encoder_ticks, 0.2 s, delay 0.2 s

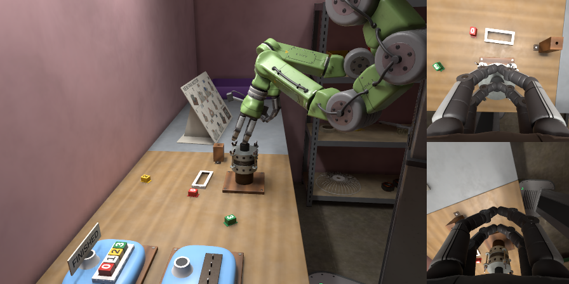R joints -11 -45 96 52 132 130 -40, 415 -137 173, 0 -1 -100, -100 -6 0, 0, tips 18 -7 146, 18 6 146, -18 5 146, -18 -8 145. L joints -26 -48 75 82 126 118 -84, 416 104 172, 32 13 -94, 38 -92 1, 0, tips 18 5 147, 18 -7 147, -18 -7 146, -18 5 146. Torso joints 797. Base. Camera -29 1008 563, 48 -79 -37, -86 -51 -4
1928,1541,3141,2641,3554,3531,1587,0,18,-7,146,18,6,146,-18,5,146,-18,-8,145,1753,1506,2904,2982,3478,3387,1087,0,18,5,147,18,-7,147,-18,-7,146,-18,5,146,797,0,0,2048

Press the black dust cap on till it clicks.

1929,1546,3142,2635,3552,3534,1585,0,18,-4,145,18,3,145,-18,1,144,-18,-4,144,1752,1519,2872,2974,3494,3356,1110,0,19,2,145,18,-2,145,-18,-2,145,-18,1,145,796,0,0,2048
